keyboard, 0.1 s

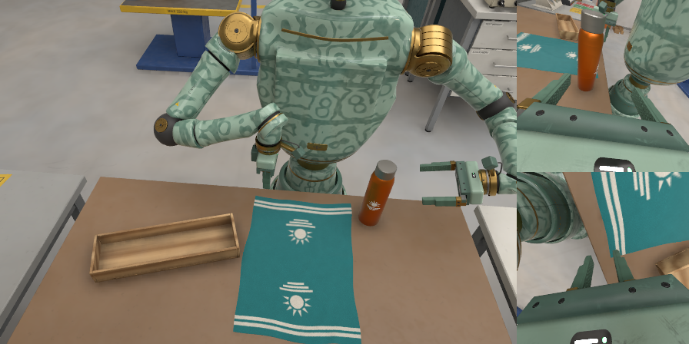R 30 759 722, 1 100 0, -17 0 -98, 36. L 438 692 643, -92 31 24, 25 -1 97, 110. Base. Camera 1627, 0 71 70, 100 0 0

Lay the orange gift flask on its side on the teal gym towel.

B 9 0 0.4
